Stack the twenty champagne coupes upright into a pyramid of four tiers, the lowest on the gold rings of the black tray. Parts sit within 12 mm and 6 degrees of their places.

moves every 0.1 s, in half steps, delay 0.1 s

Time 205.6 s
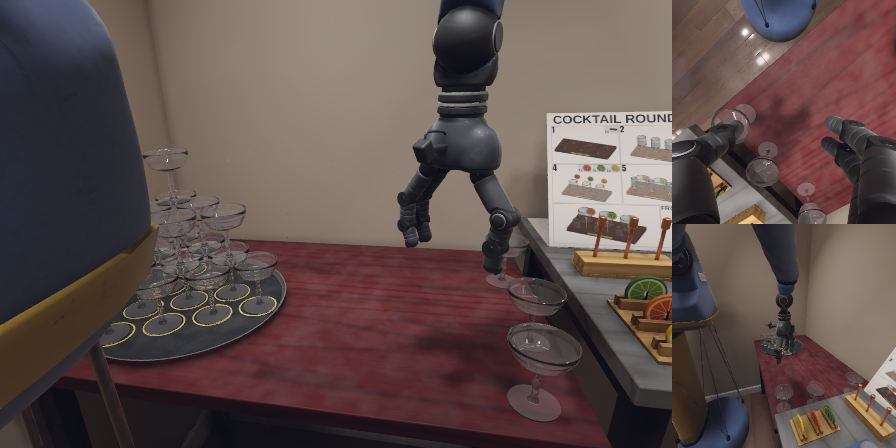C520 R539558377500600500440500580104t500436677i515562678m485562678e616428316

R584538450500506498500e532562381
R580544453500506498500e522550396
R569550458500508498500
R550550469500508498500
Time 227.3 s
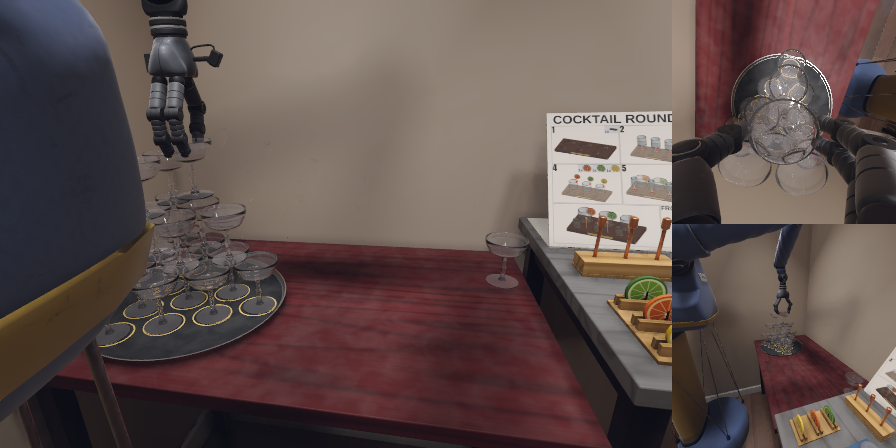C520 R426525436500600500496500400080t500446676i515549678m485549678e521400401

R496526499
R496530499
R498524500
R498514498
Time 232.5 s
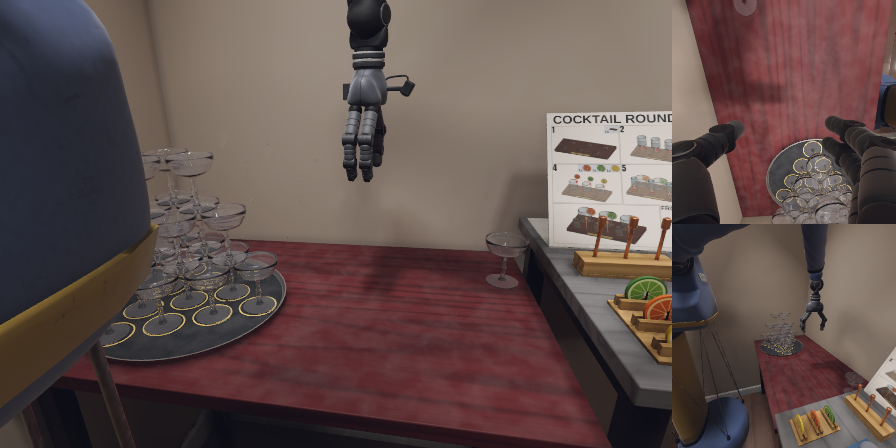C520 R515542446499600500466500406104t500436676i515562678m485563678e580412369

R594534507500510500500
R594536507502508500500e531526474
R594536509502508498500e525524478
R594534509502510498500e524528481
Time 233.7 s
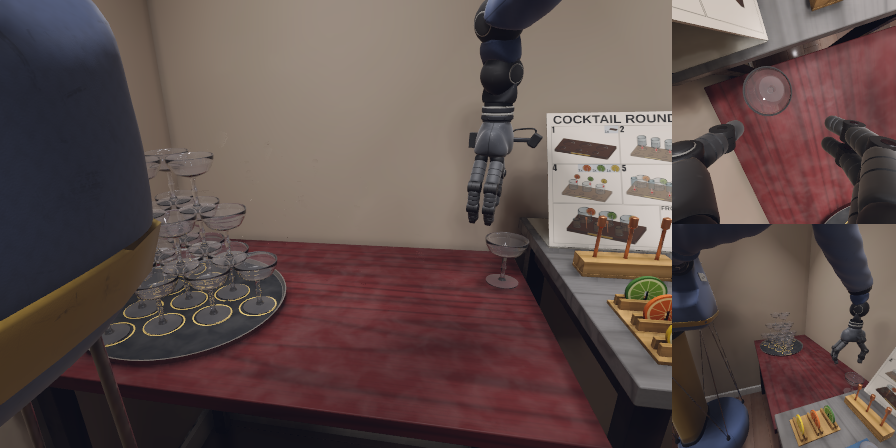C520 R579568452500600499448499415104t500436676i515562678m485563678e596433356

R539544503502506498500e497534508
R518530501e497524508
R504510497
hold
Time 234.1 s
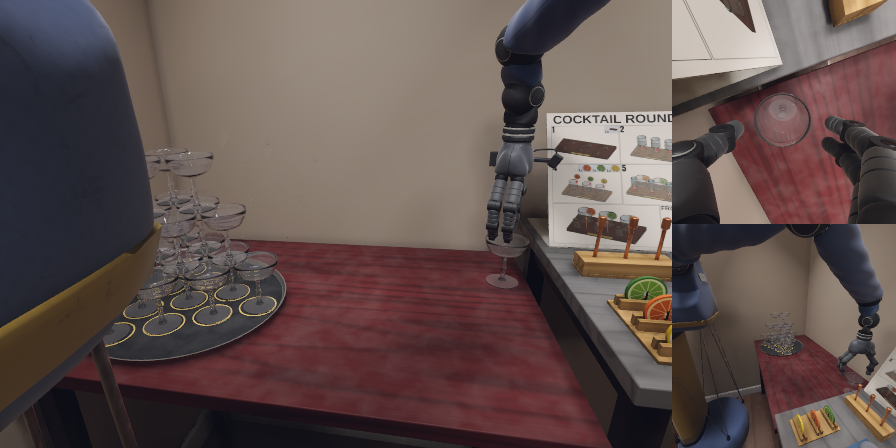C520 R589578453500600499444500417104t500436676i515562678m485563678e596439356

hold
hold
hold
R498496500
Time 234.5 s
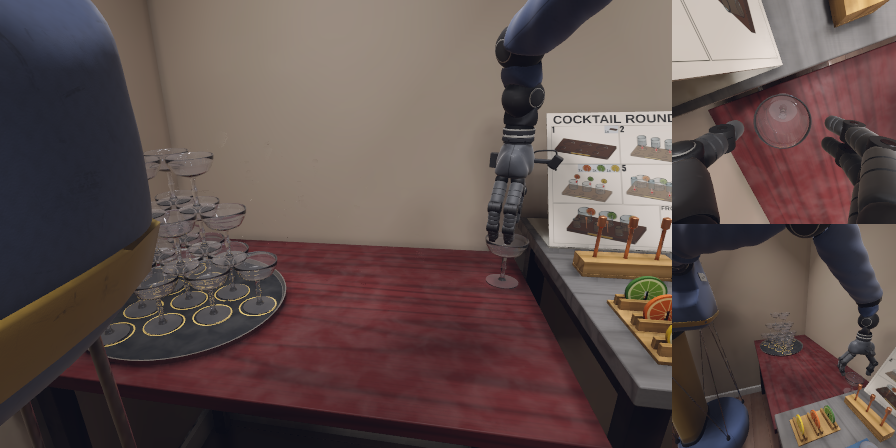C520 R589578453500600500444500417104t500436676i515562678m485563678e596439356

hold
hold
R498498498t500503500i500499500m500498500
R500516498t500508500i500494500m500494500
R502536500t500507500
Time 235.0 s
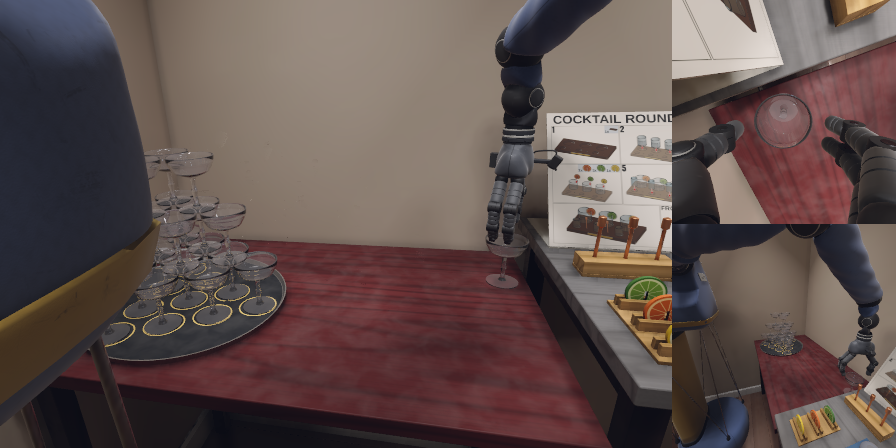C520 R589578453500600500444500417103t500436676i515562678m485562678e596439356

R500540500t500504500i500494500m500494500
R498532498i500495500m500494500
R497514496i500495500m500494500
R497502496t500501500i500495500m500494500
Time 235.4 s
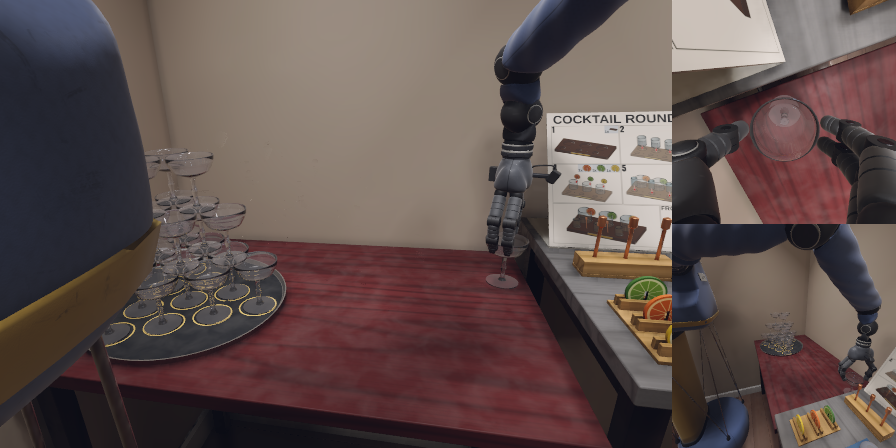C520 R589586453500600500444500417091t500443676i515556678m485556678e595444358

Rt500503500i500495500m500495500
Rt500504500i500495500m500495500
Rt500505500i500495500m500499500
Rt500500501i500499500
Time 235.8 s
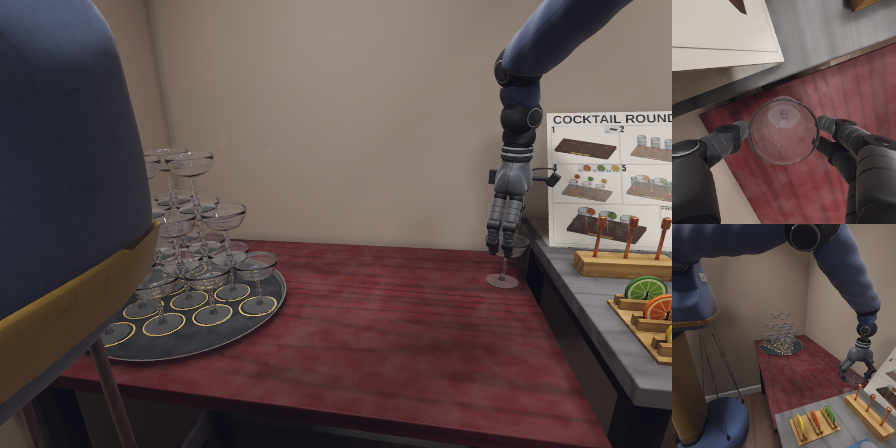C520 R589587453500600500444500417083t500445676i515550678m485550678e595444358

Rt500504500i500497500m500497500
Rt500507500i500495500m500493500
Rt500511499i500492500m500491500
R498492498
R498474498t500511499i500492499m500491499
R494454497t500511499
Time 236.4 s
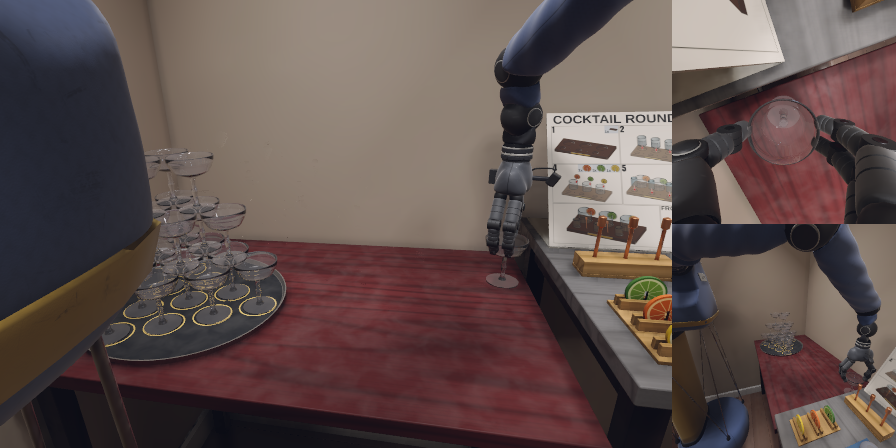C520 R589587453500600500444500417081t500446677i515549678m485549678e595444358

R475438495
R453428494e500466498
R430428493e496462501
R414434492e493468505
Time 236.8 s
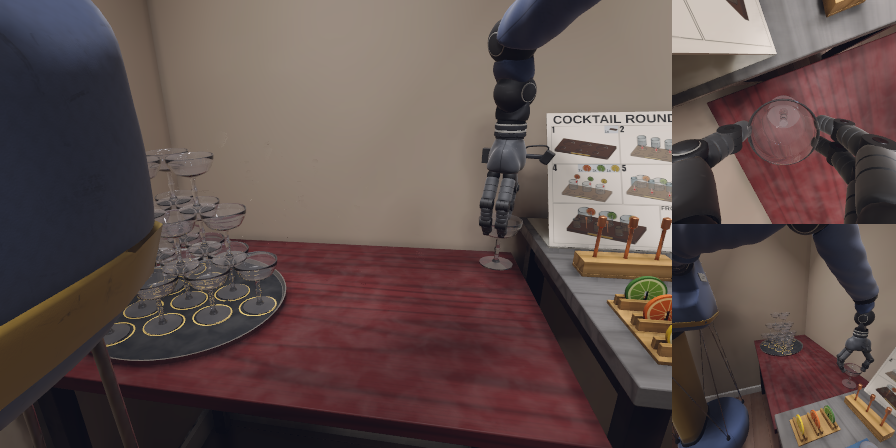C520 R582573453501600501444501417080t500446676i515549678m485549678e597438356

R404440491e489478512
R402442491e486478516
R402446489e482476519
R400446490e481478521
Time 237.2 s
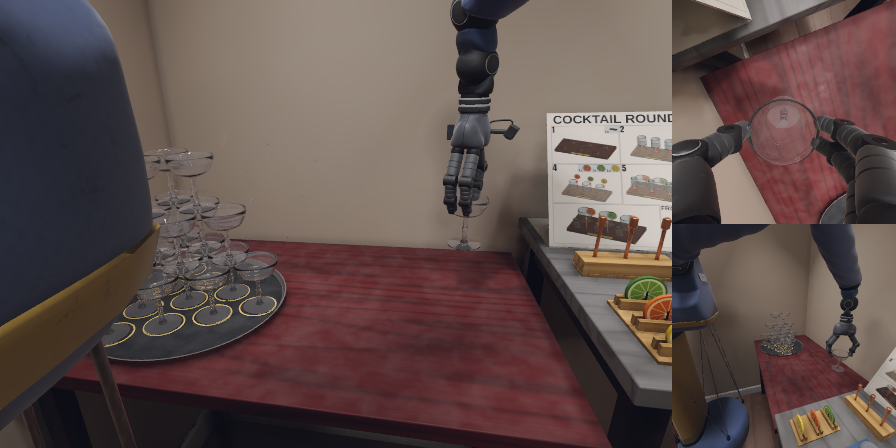C520 R562561451501600501444501417080t500446676i515549678m485549678e595430356

R398444492e479480523
R402446491e475478526
R400448492e472476528
R400446492e472478528
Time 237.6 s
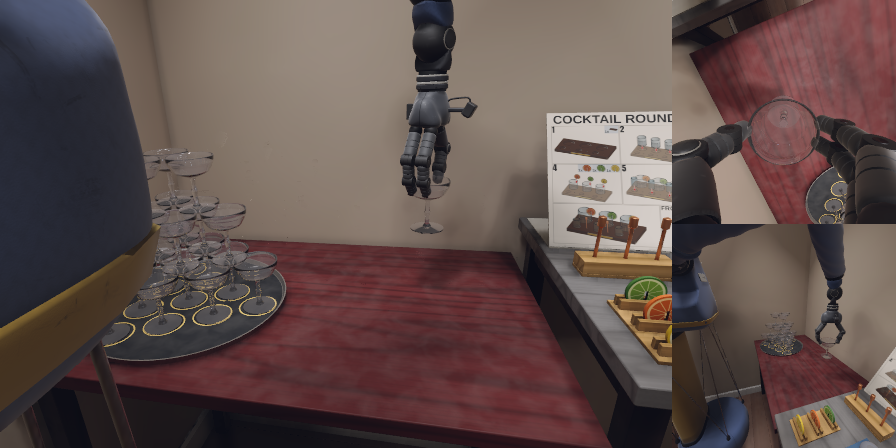C520 R541550449501600501444501417080t500446676i515549678m485549678e591424360

R400444490e472480528
R400446490e470478528
R402446489e460472534
R400444492e450444533
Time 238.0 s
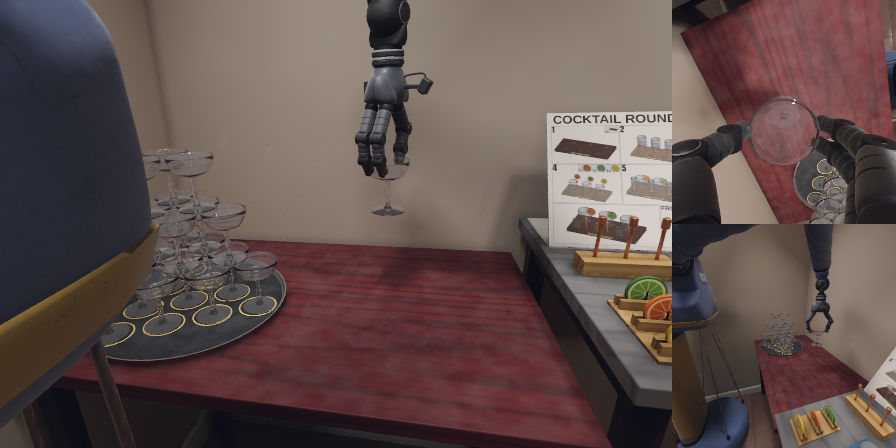C520 R519539447501600501444501417080t500446676i515549678m485549678e584418367

R400444490e444442534
R400444492e452460531
R402446491e454472531
R402446491e448468531
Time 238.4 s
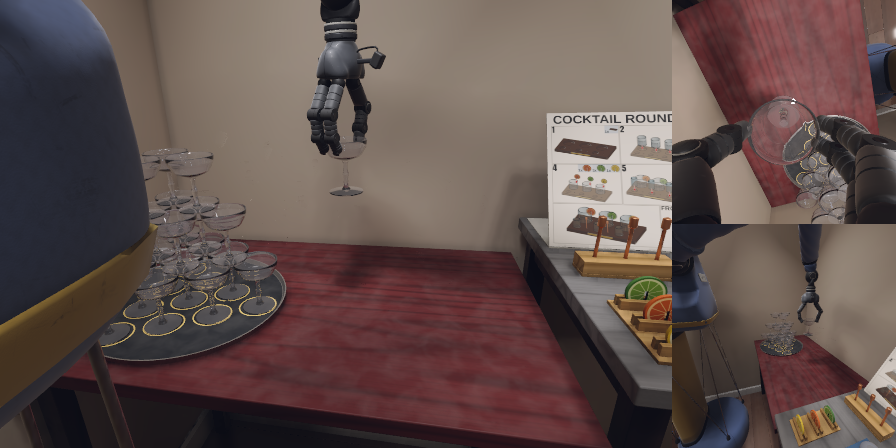C520 R498527446501600500444501417080t500446676i515549678m485549678e573407374

R402446489e435442527
R398444490e431440526
R398444490e437458525
R402446489e441470524
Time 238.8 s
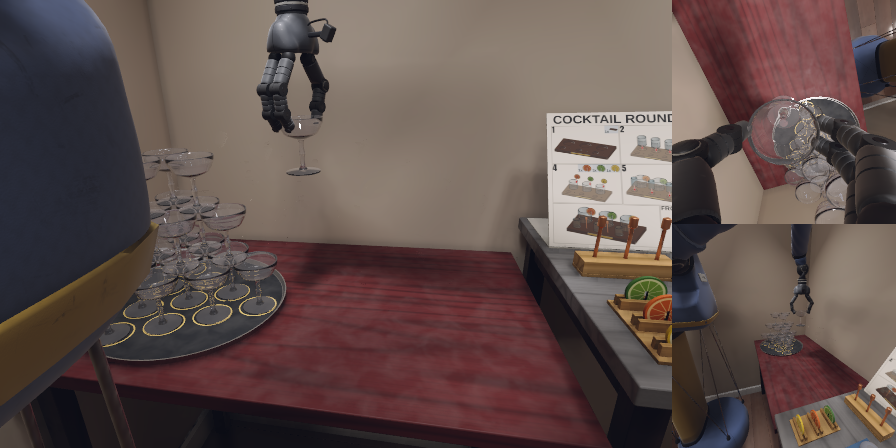C520 R476516444501600500444501417080t500446676i515549678m485549678e559395380

R404446491e441474524
R402446489e428456520
R400446490e419440511
R400446490e423452511
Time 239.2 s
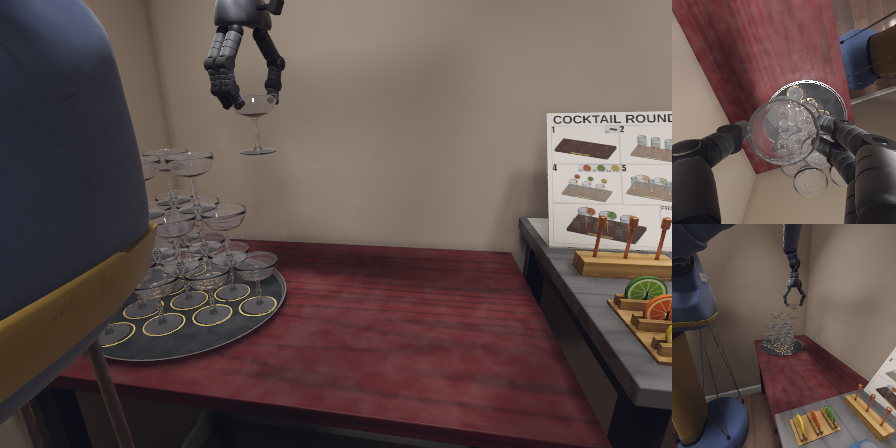C520 R455505442501600500444500417080t500446676i515549678m485549678e544387385

R400446490e429470514
R400446492e429478516
R400452492e428482516
R398464490e426488516
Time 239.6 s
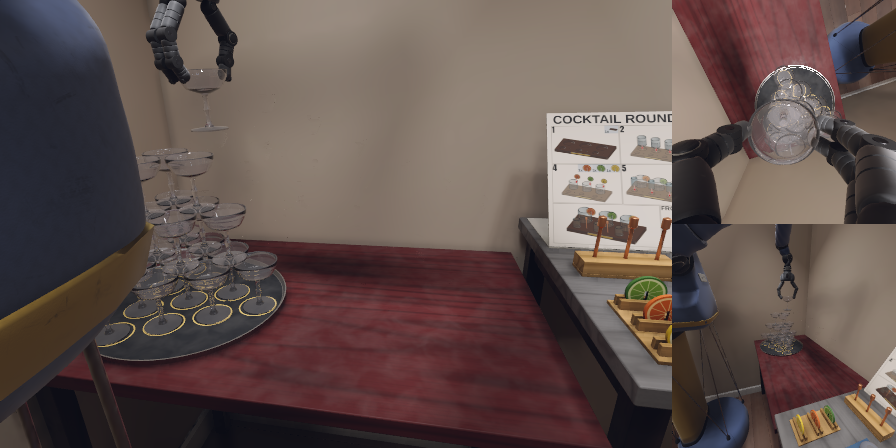C520 R433494441501600500444500417080t500446676i515549678m485549678e526377388

R402488489e426500522
R414514492e435514525
R447534495
R475542497
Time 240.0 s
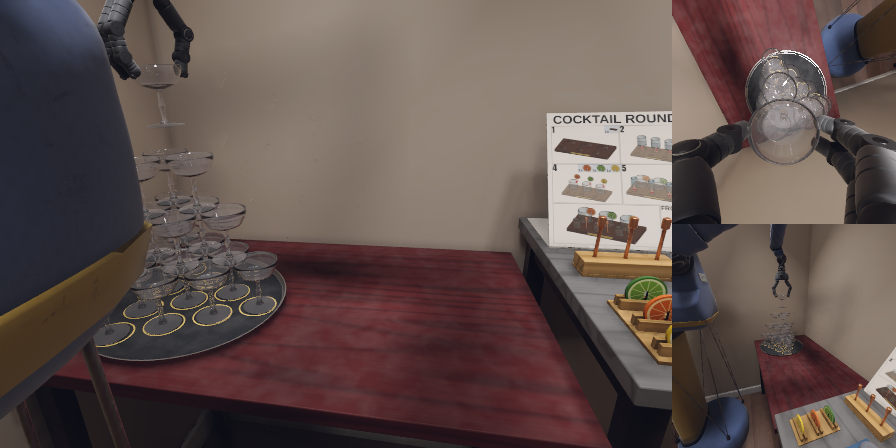C520 R414493439501600500444500417080t500446676i515549678m485549678e510376392

R494528497
hold
hold
hold
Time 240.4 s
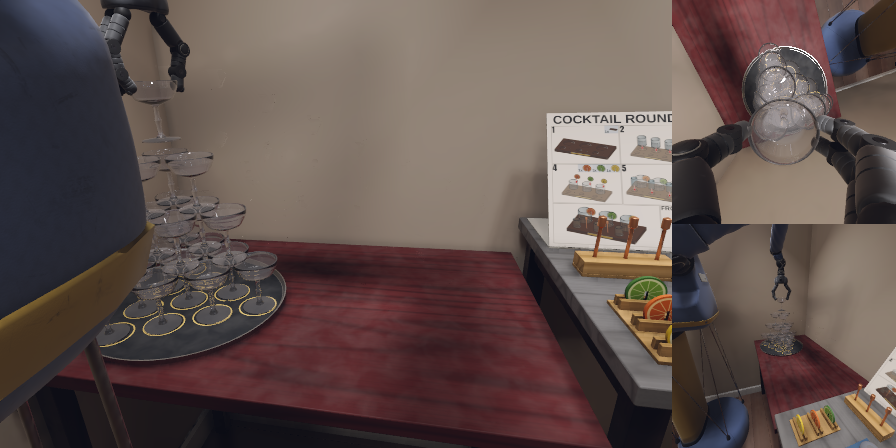C520 R413499439500600500444500417080t500446676i515549678m485549678e507380395

hold
hold
hold
R498500498
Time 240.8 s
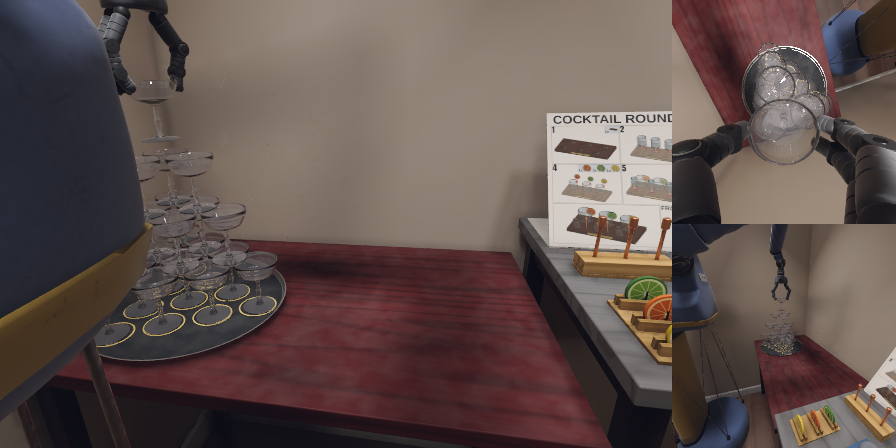C520 R413499439500600500444500417080t500446676i515549678m485549678e507380395

hold
hold
hold
R496510499
R496524499500502500500
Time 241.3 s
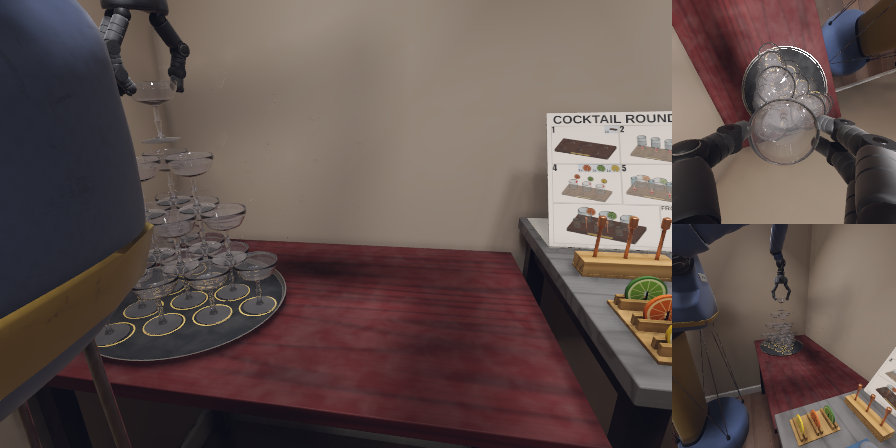C520 R413499439500600500444500417080t500446676i515549678m485549678e507380395

R496528499
R498524498
R498516498
R497508496
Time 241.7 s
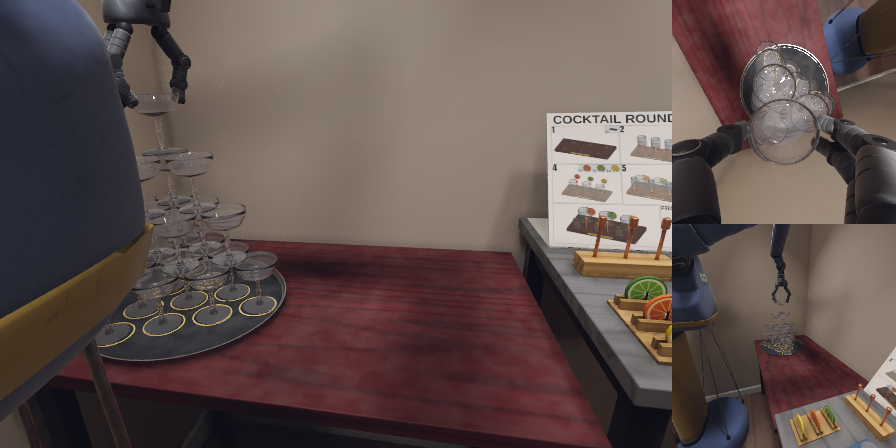C520 R412505439500600500443500418080t500446676i515549678m485549678e507384397

R495502497
hold
hold
hold
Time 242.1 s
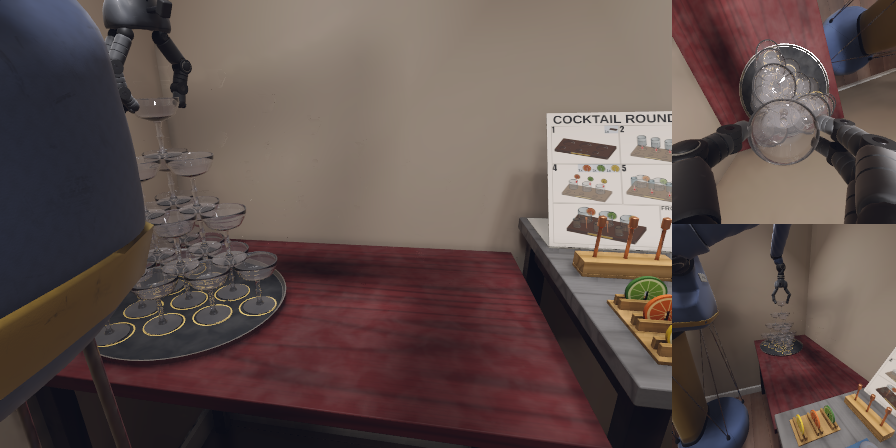C520 R412506439500600500443500418080t500446676i515549678m485549678e507385398

Rt500506500i500496500m500496500
Rt500499500i500499500m500499500
Rt500498500i500501500m500501500
Rt500497500i500503500m500503500
Rt500497500i500504500m500504500
Rt500493500i500510500m500510500
Rt500489500i500514500m500514500
Rt500492500
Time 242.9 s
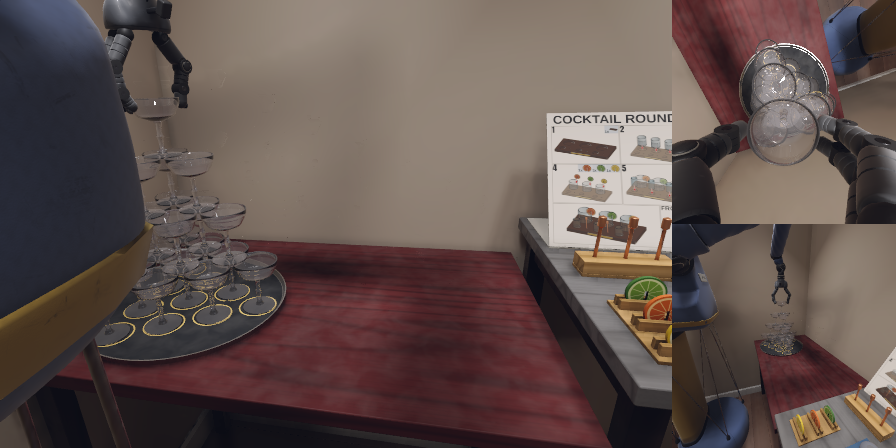C520 R412506439500600500443500418090t500441677i515553678m485553678e507385398

hold
Ri500503500
hold
hold
hold
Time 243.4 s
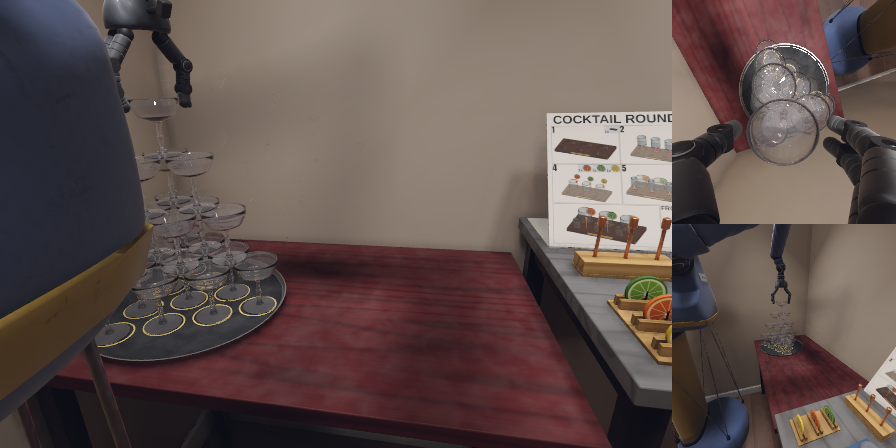C520 R412506439500600500443500418109t500434677i515565678m485565678e507385398

hold
R498486498
R498466498
R499448494e504468483
R502436488
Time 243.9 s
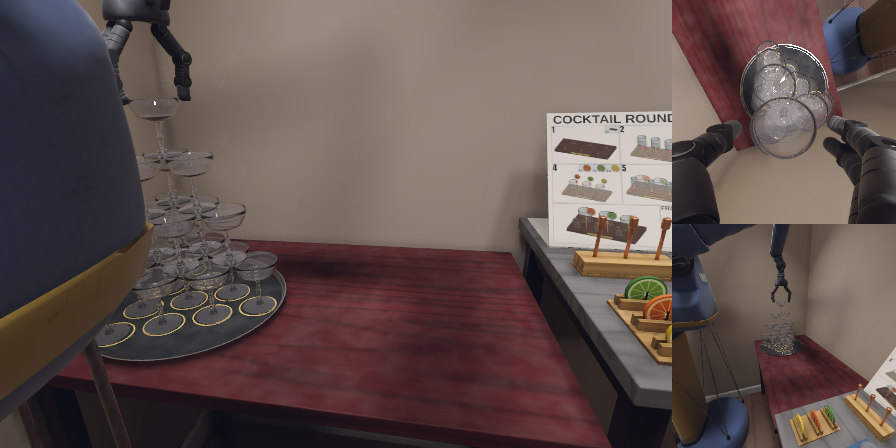C520 R412502439500600500443500418109t500433677i515565678m485565678e508383397

R512436470
R527448448
R539464432
R547480419e563484471
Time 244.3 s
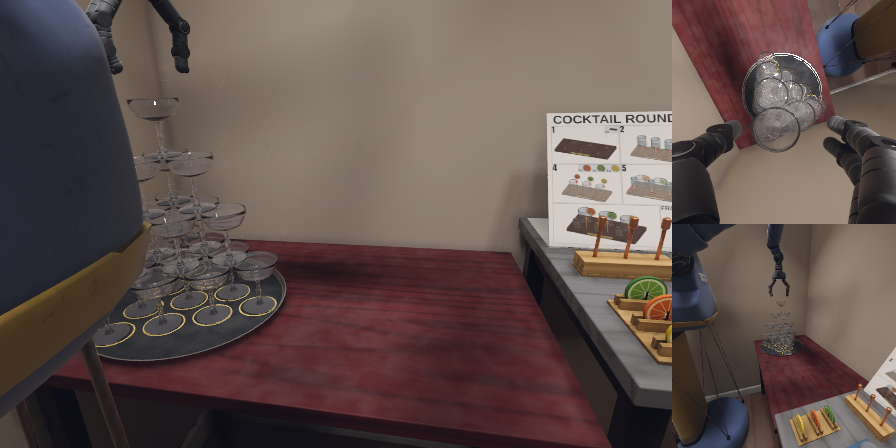C520 R417490431500600500443500418109t500433677i515565678m485565678e513375391

R550490410e567488471
R550496406e567494473
R545498413e563498475
R542500422e557500476
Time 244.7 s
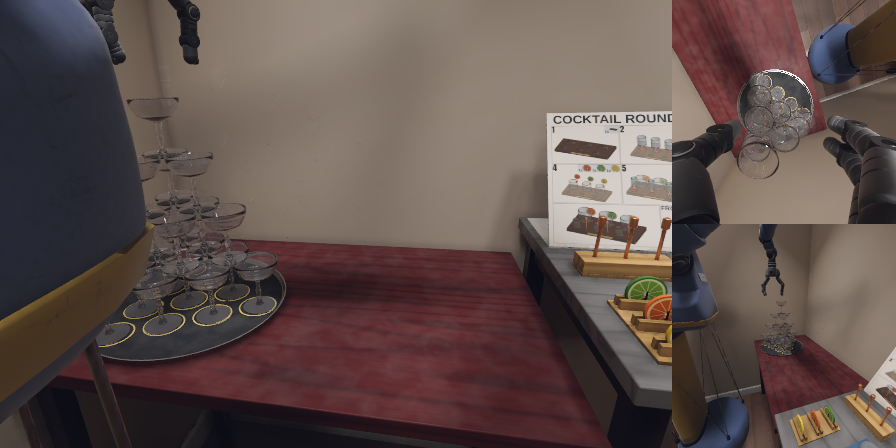C520 R428488412500600501443501418109t500433677i515565678m485565678e528371384

R535500433
R525500448
R513498466
R504498485
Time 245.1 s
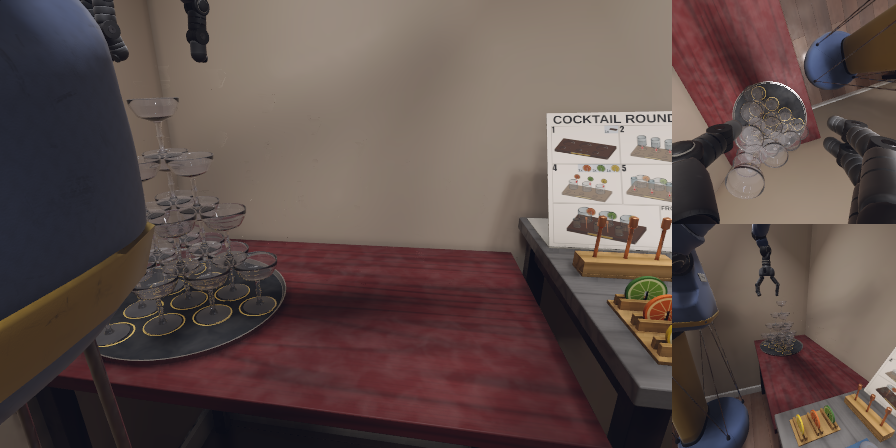C520 R436488399500600501443500418109t500433677i515565678m485565678e538371379

hold
hold
hold
hold
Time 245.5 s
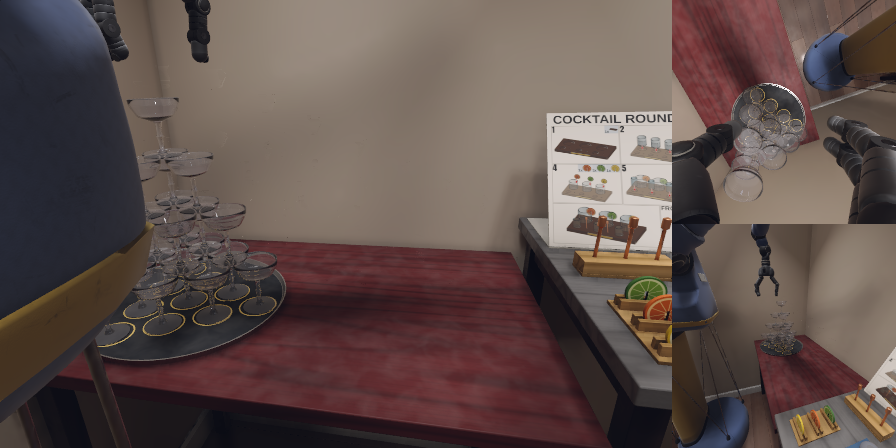C520 R436488398500600500443500418109t500433677i515565678m485565678e539371378

hold
hold
hold
hold
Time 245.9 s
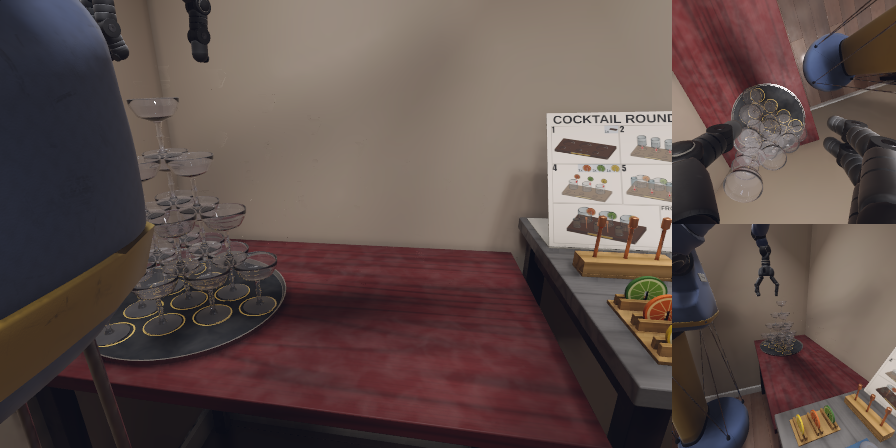C520 R437488398500600500443500418109t500433677i515565678m485565678e539371378

hold
hold
hold
hold
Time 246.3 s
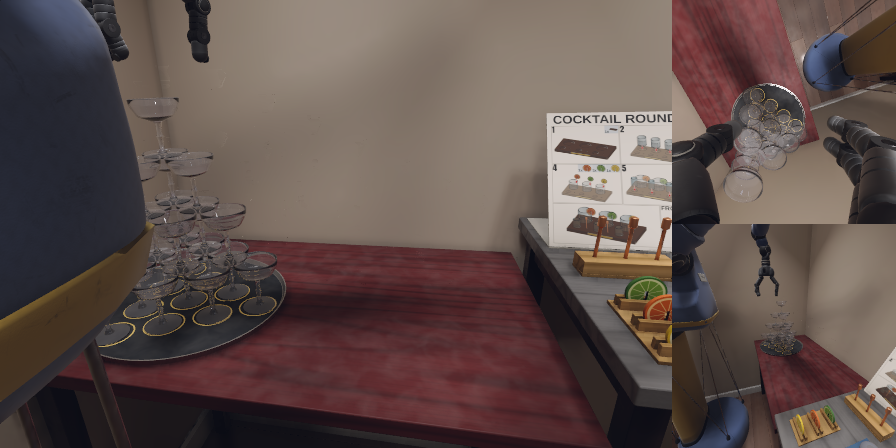C520 R436488398500600500443500418109t500433677i515565678m485565678e539371378

done
